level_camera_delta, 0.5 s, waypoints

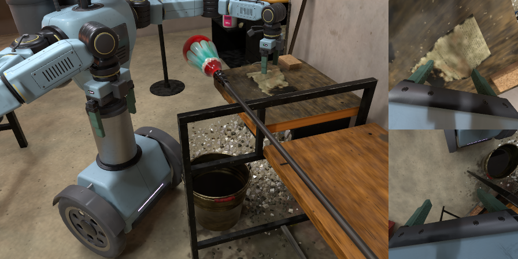R -223 431 696, 0 100 0, 50 0 87, 110. L 275 544 1231, 0 100 -1, 59 1 80, 91. Camera 1230, -3 56 83, 100 6 0

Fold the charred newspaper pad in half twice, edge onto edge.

R500500500 L503499490500435500509
